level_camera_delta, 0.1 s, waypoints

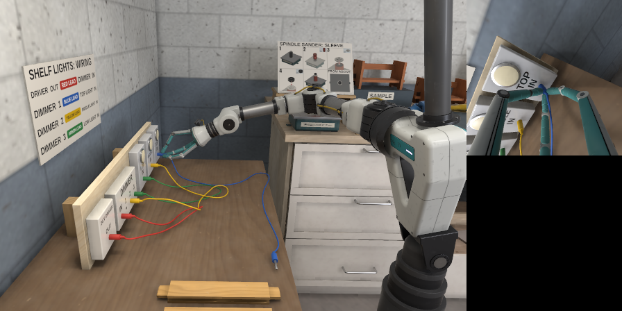R -263 476 1284, -88 48 -2, 48 88 1, 6, tips 0 -10 198, 9 7 199, -4 5 199. Base. Camera 529, 1 35 94, 100 -3 0

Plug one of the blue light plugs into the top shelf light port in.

R502500502500500499494t500505499i491492496m511490495 B500500500
